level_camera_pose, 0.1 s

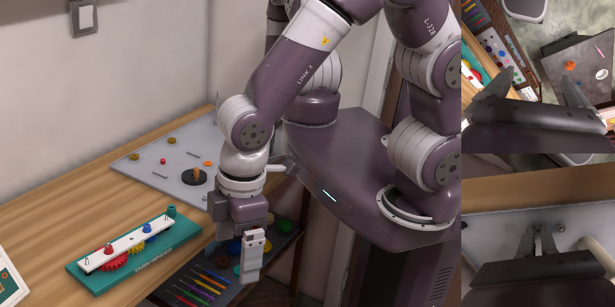R 144 719 1332, 0 100 0, -49 0 -87, 17. L 33 509 601, 0 100 0, 36 0 -93, 94. Base. Camera 743, 2 48 87, 100 -5 0
R536680583500600500451500413017 L508627400500600500536500407094 B500500500

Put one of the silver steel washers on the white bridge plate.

R536676583500600500451500413000
